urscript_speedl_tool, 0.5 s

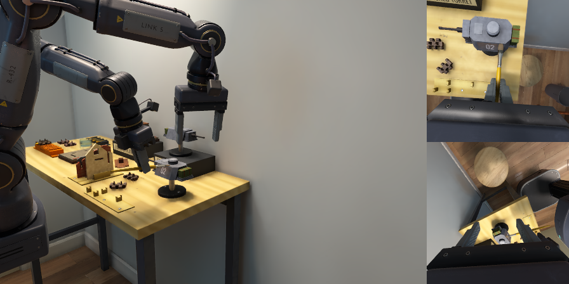R -35 165 725, -9 98 19, -92 -1 -38, 80. L -185 271 813, 19 96 20, 73 0 -68, 8. Base. Camera 389, 0 24 97, 100 -1 0

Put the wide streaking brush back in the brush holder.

speedl(in_tool([0.000, 0.000, 0.000, 0.00, 0.00, 0.00]), a=5) # right
rq_move(69) # right
speedl(in_tool([-0.045, -0.001, 0.069, 0.00, 0.00, 0.00]), a=5) # left
rq_move(255) # left
set_base([0.000, 0.000, 0.000])
